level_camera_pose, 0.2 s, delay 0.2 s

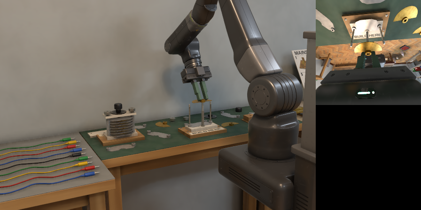R 164 350 1479, 21 86 -47, 91 0 41, 18. Base. Camera 494, -1 25 97, 100 3 0
R541588620521586453591500541018 B500500500

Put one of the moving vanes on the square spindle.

R541596620521586453591500541000
